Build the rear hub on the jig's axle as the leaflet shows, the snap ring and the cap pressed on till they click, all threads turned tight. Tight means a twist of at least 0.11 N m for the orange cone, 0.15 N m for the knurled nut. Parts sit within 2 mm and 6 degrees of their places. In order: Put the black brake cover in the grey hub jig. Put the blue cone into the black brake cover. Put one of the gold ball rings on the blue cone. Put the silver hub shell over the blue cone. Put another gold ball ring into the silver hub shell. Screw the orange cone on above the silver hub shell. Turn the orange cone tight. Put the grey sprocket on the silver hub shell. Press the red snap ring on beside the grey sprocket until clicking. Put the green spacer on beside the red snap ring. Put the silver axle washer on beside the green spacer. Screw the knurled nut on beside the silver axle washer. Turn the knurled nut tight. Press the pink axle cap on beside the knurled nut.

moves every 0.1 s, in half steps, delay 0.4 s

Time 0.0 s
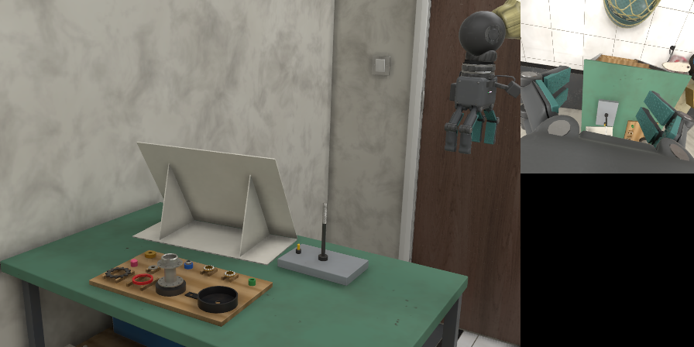C516 R610570552500600500432500427112e724478566

hold
R500496498
R500484498e500484500
R500470500e500468500
R500458500e500458500
R500450498e502456498
R500448498e502456498
R500452498e500458498
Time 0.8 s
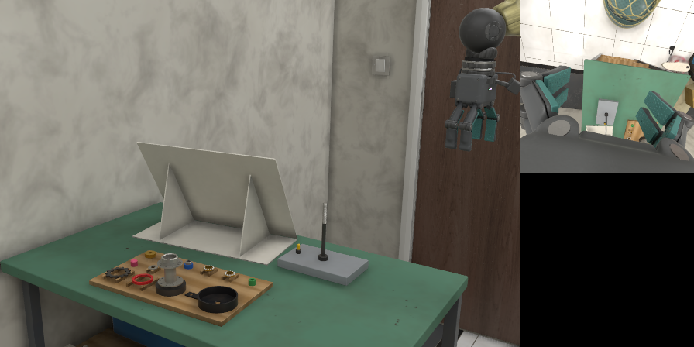C516 R610568552500600500432500427112e724477566

R500458500e500460500
R500462500e500460500
R500464500e498460500
R500460498e498460500
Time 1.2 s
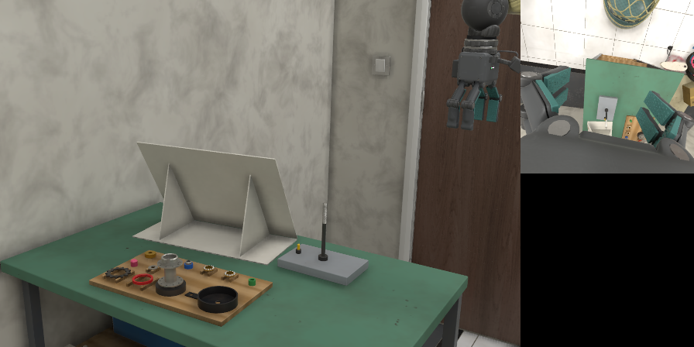C516 R610557551500600500432500427112e725467566

R500458498e500460500
R500460500e500460500
R500468500e496462502
R500482498e494470505
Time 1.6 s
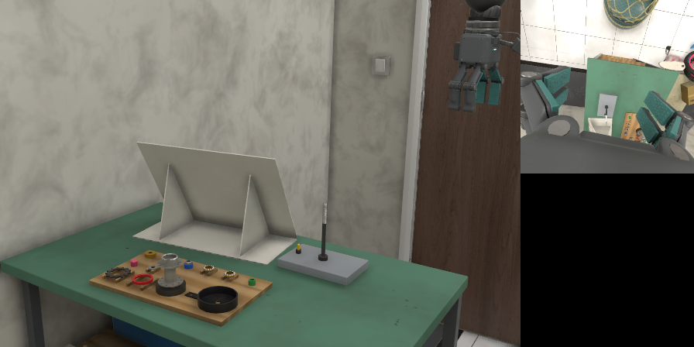C516 R610548552500600500432500427112e725458566

hold
R498500500
hold
hold
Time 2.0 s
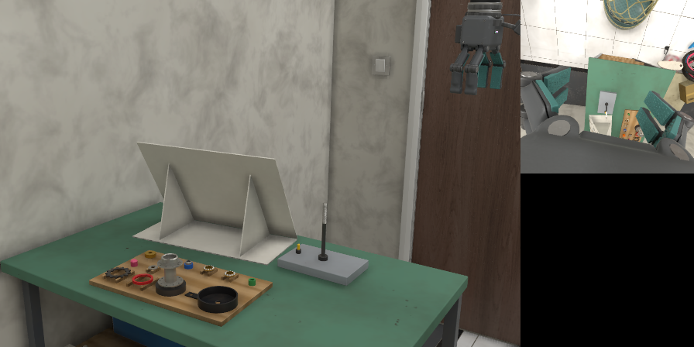C516 R610541551500600500432500427112e725449566

hold
B501500502
B506500510
B513500522
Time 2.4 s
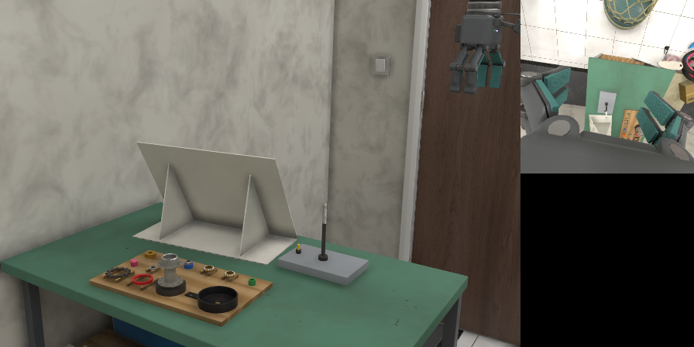C516 R610541552500600500432500427112e724448567

R494502501 B520501535
B527501546
R494500497 B533502554
B537502563
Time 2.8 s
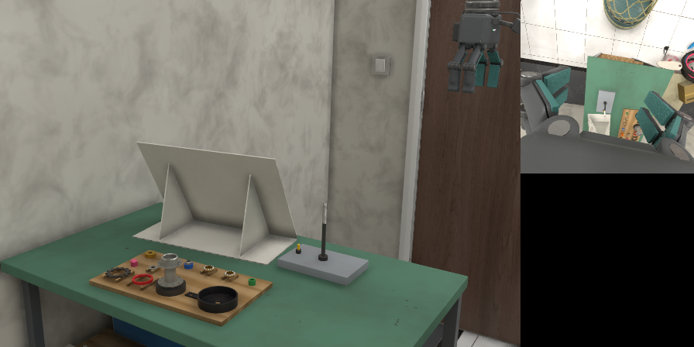C516 R607540550499600500433500425112e722448568

B541503569
B544503573
R496502496 B545503575
B545503575
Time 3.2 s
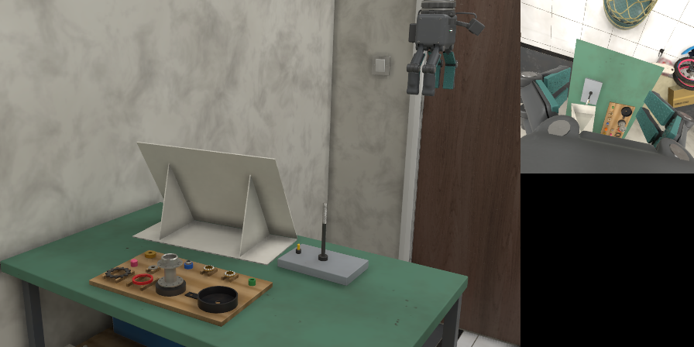C516 R580540541500600500445500416112e695448574

B543503573
R502498498 B541503569
B538503563
B533502555
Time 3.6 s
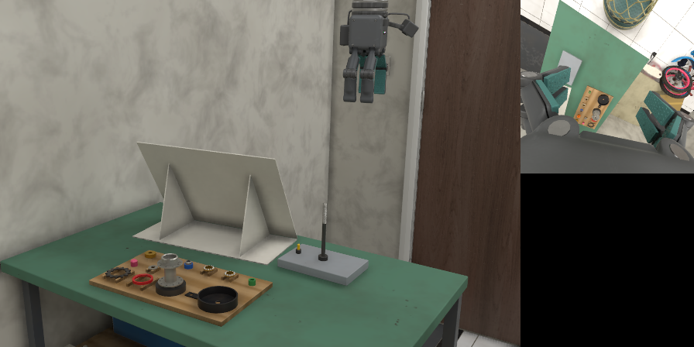C516 R548541523500600500463500407112e649448578

B527502544
R506496501 B520501534
B513501522
B507501511
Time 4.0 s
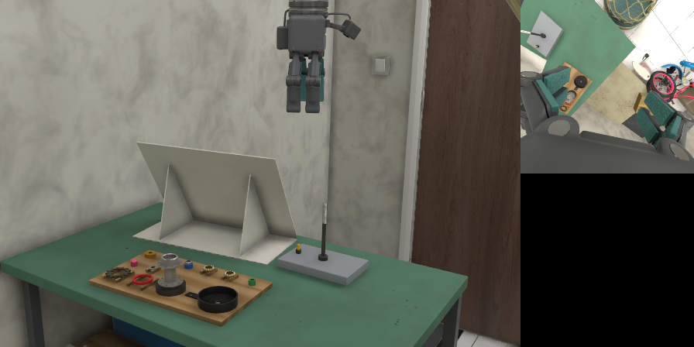C516 R519541496500600500484500401112e606448572

R504498504
hold
hold
hold
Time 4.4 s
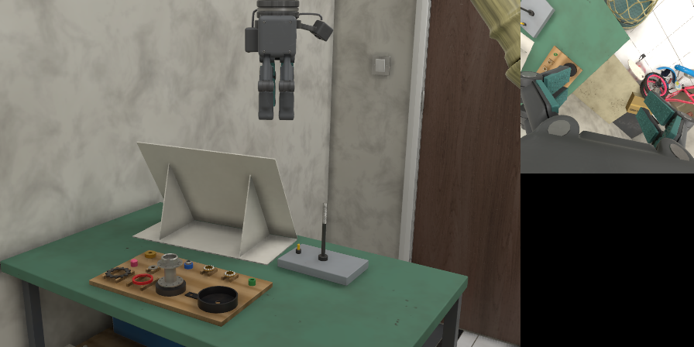C516 R506541480500600500495500400112e585448565

hold
hold
hold
R497510506500492498500
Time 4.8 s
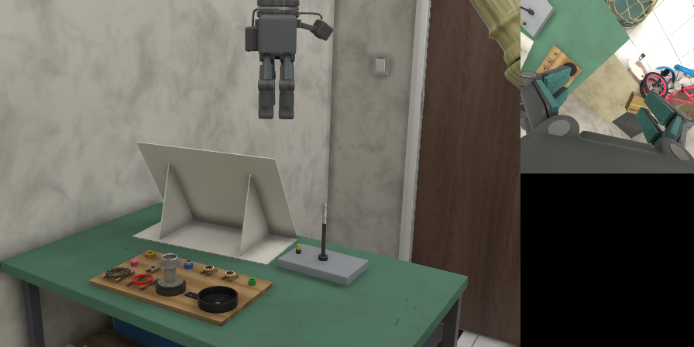C516 R506540481500600500495500400112e584448565

R492526517501484494500
R484548534503470488500
R477566547504456483500e445556530
R472584557506446481500e433570532
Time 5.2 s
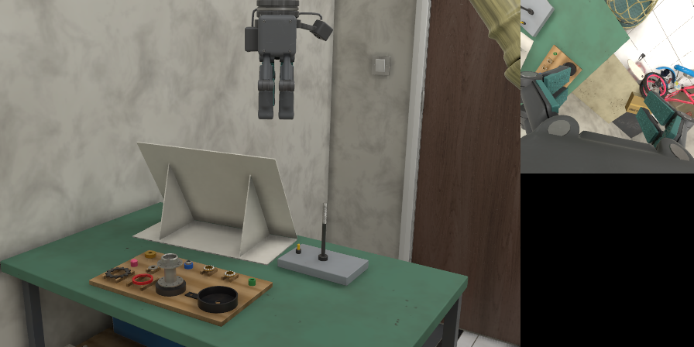C516 R506540480500600500495500400112e584448565

R467594564508440479492e432572526
R467596566510440479500e435566513
R469594566514440480500e442558502
R469592564516440484500e447552494
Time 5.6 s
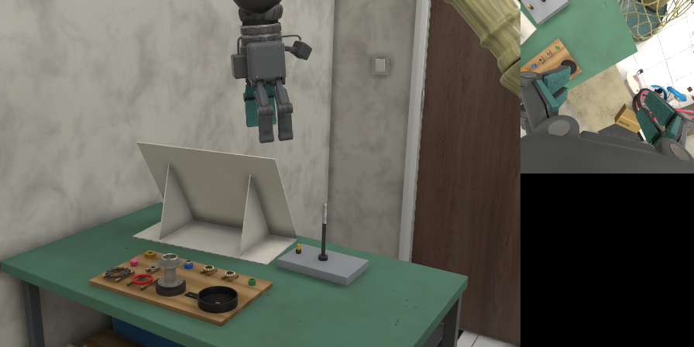C516 R503550487508600503517501401112e576456570

R469592564517440486500e451548489
R469590564519440488500e454542487
R467590564521440490500e460538482
R467592564521440492500e464536482
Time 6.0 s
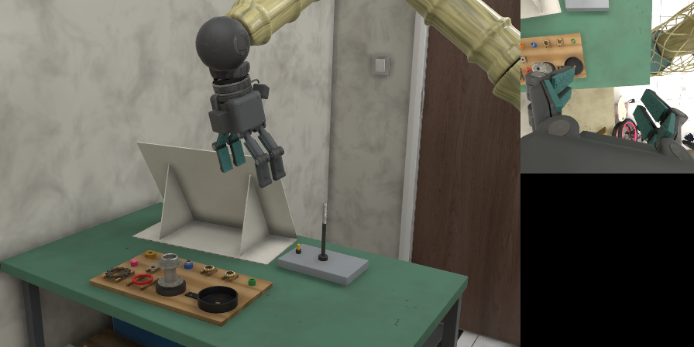C516 R495574504521596518564501423104e561471574

R467590564522440496500e468534483
R467586564520444498500e472530487
R469580562518454498500e475530491
R473564551512470501500e482528498
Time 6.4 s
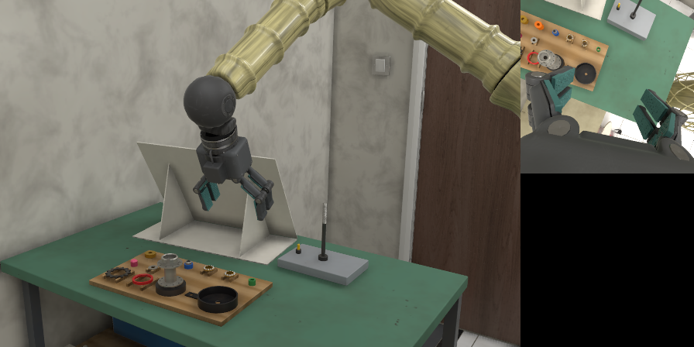C516 R489594518517590540591500459104e551481572

R478546539506482501500e488522503
R487526526e494514505
R493512511e498508504
R498504504
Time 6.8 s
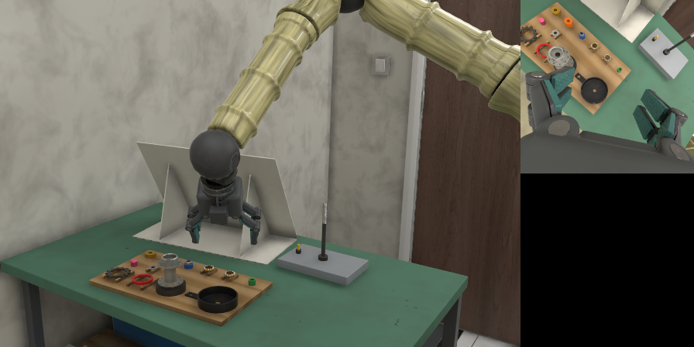C516 R482613532503583556600499496104e545489570

hold
hold
hold
hold
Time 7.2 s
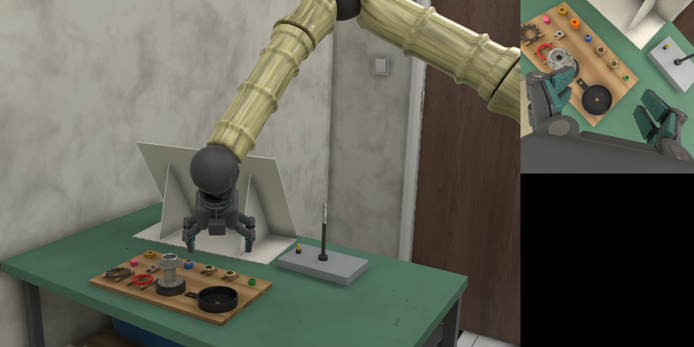C516 R479618537500582557600500501104e543493571

R498520500
R496542502
R494568505e473544493
R493582507e469554491
R495582507e471552489
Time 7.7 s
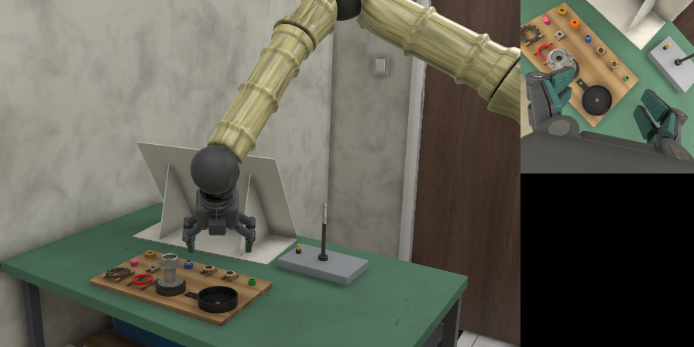C516 R479619538499582557600500501104e543493571

R496570502e475546489
R498550500e483534492
R500532500e489522495
R500518500e496510498
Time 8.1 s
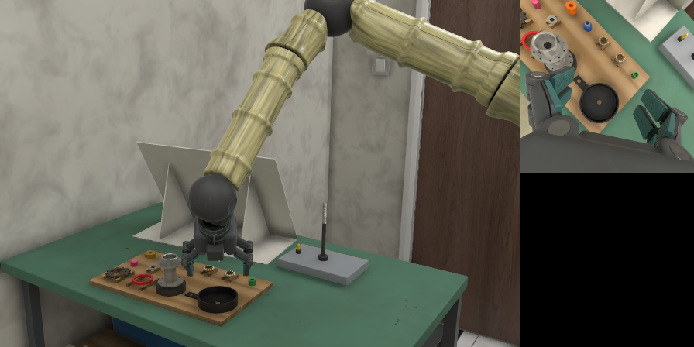C516 R478632539500582557600500501104e538501569

R500510500e496510498
R502506500
hold
hold
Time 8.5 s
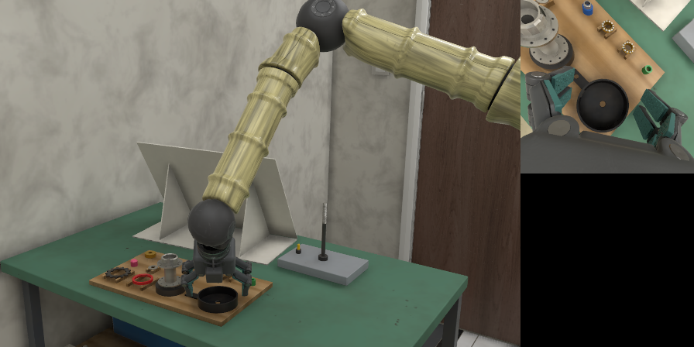C516 R478644539500582557600500501104e534509567

R500498500500500500475
hold
hold
hold
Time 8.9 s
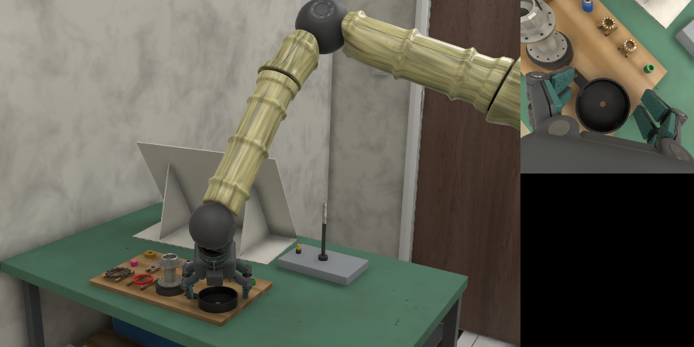C516 R478645539499582557600500501104e533510567

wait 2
R500492498
R502480500
R512460503
R527440509e529458523
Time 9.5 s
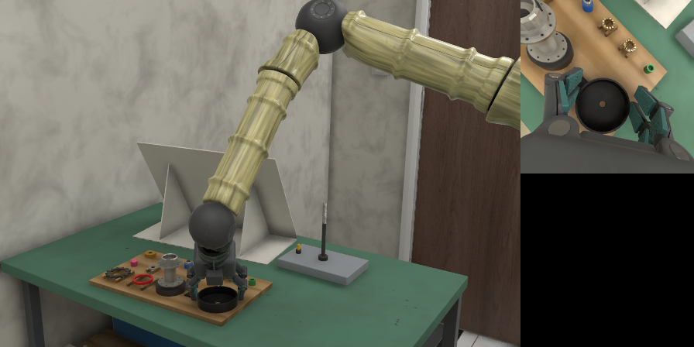C516 R478645539500582557600500501085e533510567

R548424517500502500500e545444539
R569416523500504500500e558436548
R586412529502506500500e570430555
R594410532502506498500e579432558
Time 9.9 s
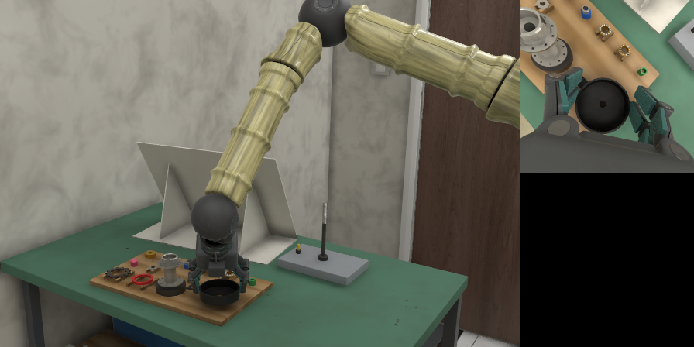C516 R479639540499582557600500501085e535506568

R596408532502506498500e585434559
R594412532e589440557
R594418532500504498500e595446556
R594426532500506498500e594456554
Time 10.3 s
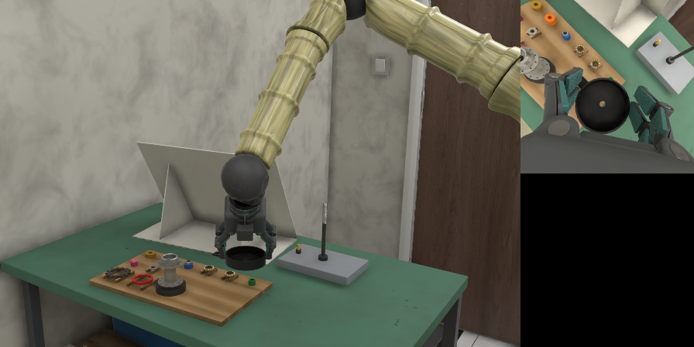C516 R493624544500582557600501499085e548492578

R594446532e586472551
R590470530e574486546
R579492527502502498500e557498538
R565504523e540504530
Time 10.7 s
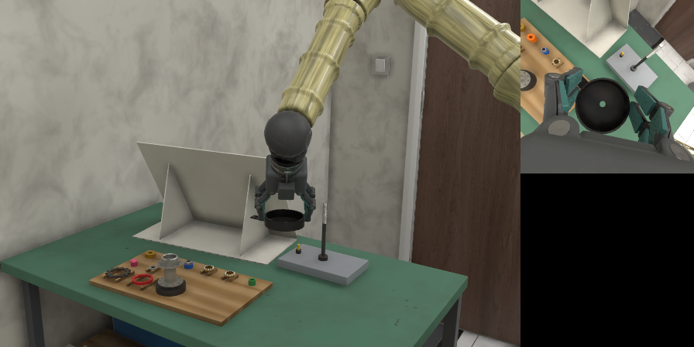C516 R516603552501582557600501496085e568479591

R542506514e522504520
R521502506e511502509
R508502501
R502500500
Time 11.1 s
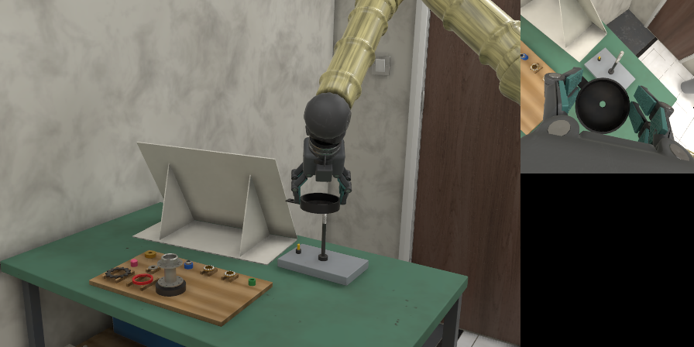C516 R534598558503582557600500495085e585475602

hold
hold
hold
R501500512
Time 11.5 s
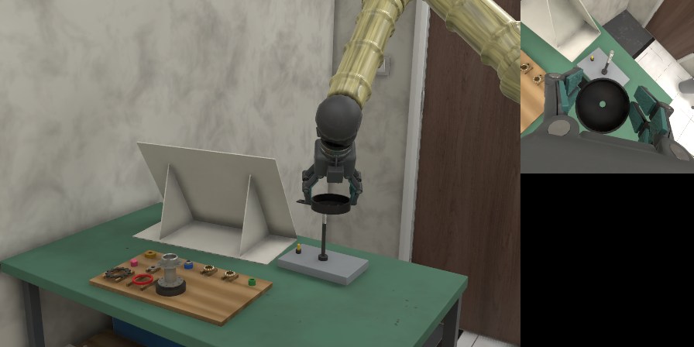C516 R539599559503582557600500494085e589476605

R501504530
R500508556500500502500e543522542
R501510578500500504500e560532556
R502514590e571536559
R502514590500500502500e570534553
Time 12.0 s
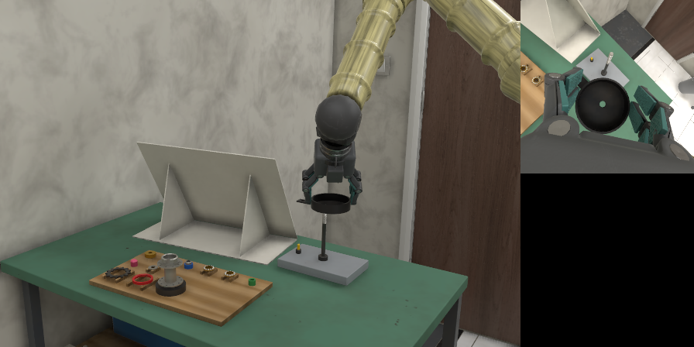C516 R539599561504582557600500494085e590476606

R500512574e557530540
R500508556502500502500e541522528
R500504534
R500502518
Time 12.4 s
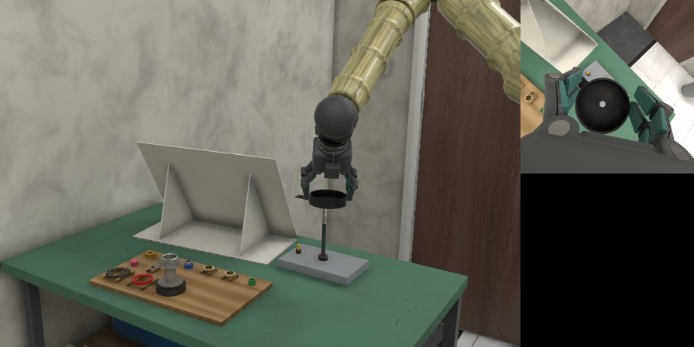C516 R540602579502583556600501494085e602483616

R501500506
R500498500
hold
hold
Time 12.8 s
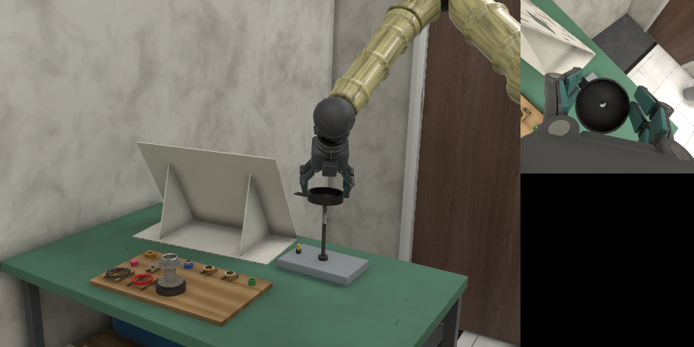C516 R540604590502582557600502494085e612488623

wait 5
R500500498500502500500
R500502498
R500504498
R500504498
R500506498
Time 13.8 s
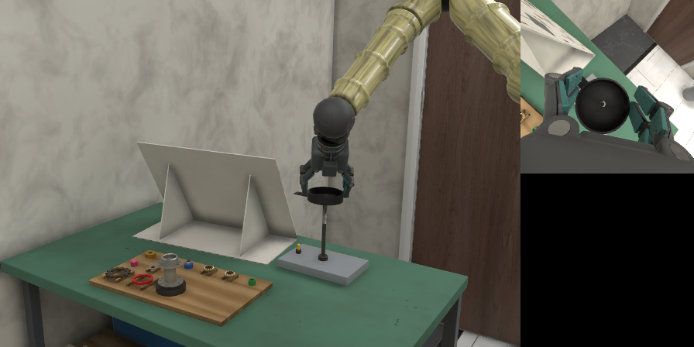C516 R540604591502582557600502494085e613488623

R500508498
R500514498e492512505
R500524498
R500540500
